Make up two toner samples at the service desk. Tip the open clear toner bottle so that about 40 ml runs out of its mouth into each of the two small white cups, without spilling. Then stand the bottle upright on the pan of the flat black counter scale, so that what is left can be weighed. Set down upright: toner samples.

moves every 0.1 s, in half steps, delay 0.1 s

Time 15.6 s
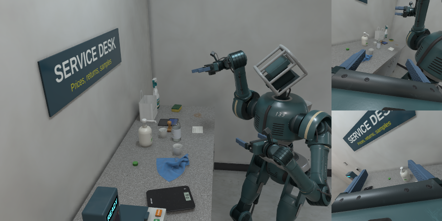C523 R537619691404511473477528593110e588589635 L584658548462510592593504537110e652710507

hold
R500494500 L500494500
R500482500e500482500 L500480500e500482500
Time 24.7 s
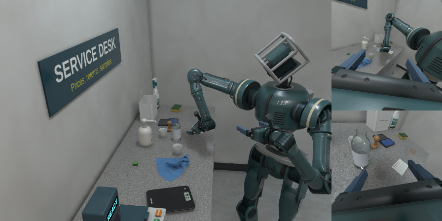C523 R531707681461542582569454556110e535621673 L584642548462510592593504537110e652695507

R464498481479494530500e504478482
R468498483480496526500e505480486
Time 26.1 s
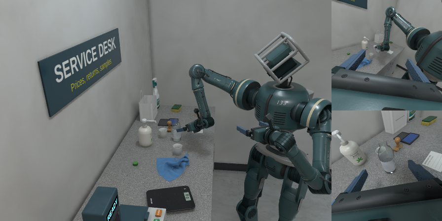C523 R518706674439545565573500568110e537613666 L584642548462510592593504537110e652695507

R475520530e499530556
R466524541500500502492e502536568
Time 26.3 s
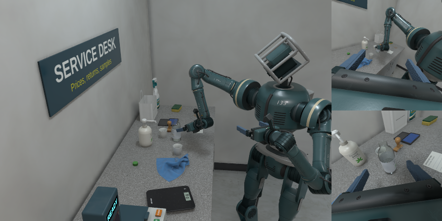C523 R516707675439545565573500568098e537614669 L584642548462510592593504537110e652695507

R458526548502500502500e503530554
R454526550502500502493
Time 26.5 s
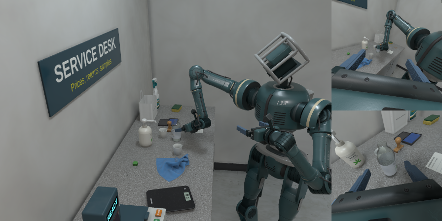C523 R512709680439545565573500568090e537617676 L584642548462510592593504537110e652695507

R456524548
R462520542500500500493
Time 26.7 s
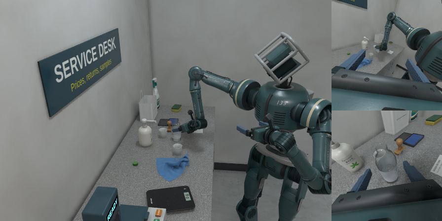C523 R507712685439544566573500568082e537620680 L584642548462510592593504537110e652695507

R473514531
R484508520500500500472
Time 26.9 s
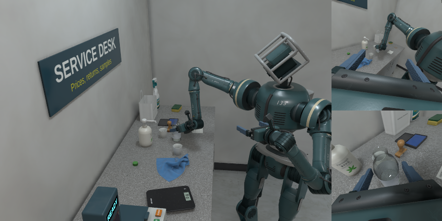C523 R503715689439544566573500568075e538621682 L584642548462510592593504537110e652695507

R491504509
R496502504
